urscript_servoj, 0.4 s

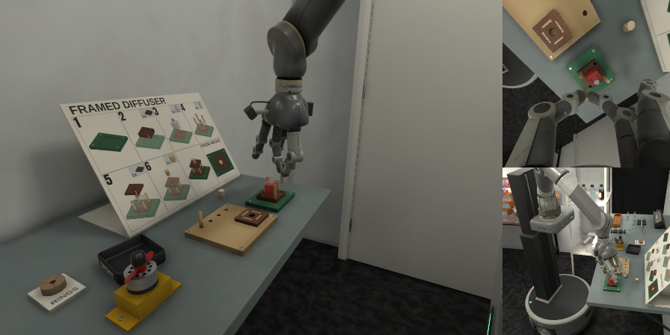R joints 55 38 35 103 -43 49 7, 564 -270 99, 10 -4 -99, 90 -42 10, 1, tips 0 -13 175, 30 103 174, 0 11 177, -30 95 177. Torso joints 764. Camera 179 242 306, 66 -68 -31, -73 -69 -2
servoj([0.9652, 0.6639, 0.6045, 1.8037, -0.7548, 0.8516, 0.1260])
rq_move(254)
set_thumb([0.000, -0.013, 0.175])
set_index([0.030, 0.103, 0.174])
set_middle([0.000, 0.011, 0.177])
set_ring([-0.030, 0.095, 0.177])
set_torso([0.764])

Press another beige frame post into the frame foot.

servoj([0.9089, 0.7123, 0.5392, 1.7486, -0.7663, 0.8357, 0.2408])
rq_move(255)
set_thumb([0.000, 0.009, 0.163])
set_index([0.030, 0.108, 0.170])
set_middle([0.000, -0.023, 0.157])
set_ring([-0.030, 0.095, 0.176])
